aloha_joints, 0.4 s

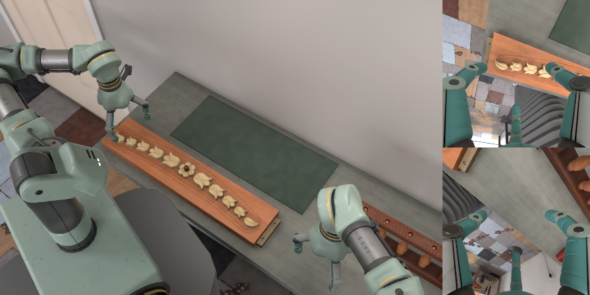R joints 107 43 -113 117 -109 88 -76, 434 -200 128, 0 0 -100, 52 -85 0, 109, tips 0 -62 146, 54 31 147, -54 31 147. L joints 81 98 -81 135 -124 108 -20, 264 439 127, 0 0 -100, 92 -40 0, 109, tips 0 63 147, 54 -31 147, -54 -31 147. Torso joints 261. Base. Camera 67 -439 1134, 29 51 -81, 82 -57 -7
[1.409, 1.705, -1.420, 2.355, -2.165, 1.880, -0.356, 0.77, 0.000, 0.063, 0.147, 0.054, -0.031, 0.147, -0.054, -0.031, 0.147, 1.875, 0.749, -1.979, 2.051, -1.911, 1.541, -1.331, 0.77, 0.000, -0.062, 0.146, 0.054, 0.031, 0.147, -0.054, 0.031, 0.147, 0.261, 0.000, 0.000, 0.000]

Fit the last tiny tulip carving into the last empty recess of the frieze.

done
